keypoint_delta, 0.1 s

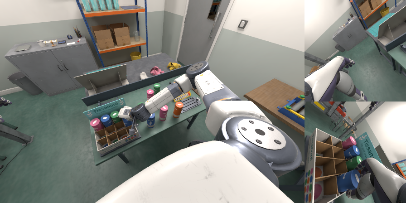R -172 592 356, -9 95 29, -96 -16 24, 44, tips 15 6 125, 15 87 126, 6 43 71, -10 40 62, -21 40 56. L -688 387 272, 0 100 0, 53 0 -85, 96, tips 15 12 123, 21 -106 124, 4 -106 125, -13 -107 122, -28 -104 102. Base. Camera 737, 0 76 65, 100 0 0

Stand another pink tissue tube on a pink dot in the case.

R505475505504500500496499503t500499500i500502500m500501503r500500502l500500502 L500500500 B500500500
